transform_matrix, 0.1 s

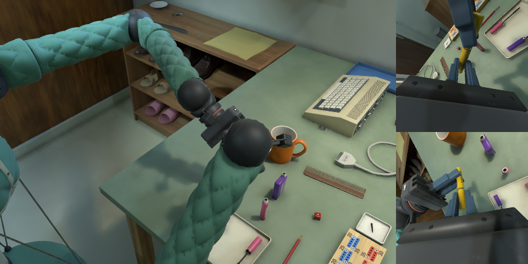R 816 -5 184, 5 61 -79, 42 -73 -53, 15. L 842 42 151, 67 -51 -53, -66 -10 -74, 15. Camera 723 -579 759, -1 76 -65, 100 1 -1
right matrix: 0.905 0.422 0.047 0.816 0.310 -0.732 0.606 -0.005 0.290 -0.535 -0.794 0.184; gripper: 0.015
left matrix: -0.326 -0.663 0.674 0.842 -0.852 -0.103 -0.513 0.042 0.410 -0.742 -0.531 0.151; gripper: 0.015

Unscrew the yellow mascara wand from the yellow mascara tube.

right matrix: 0.708 0.686 0.168 0.815 0.557 -0.688 0.464 -0.005 0.434 -0.235 -0.870 0.186; gripper: 0.000
left matrix: -0.328 -0.665 0.671 0.842 -0.852 -0.098 -0.514 0.042 0.408 -0.740 -0.535 0.151; gripper: 0.000
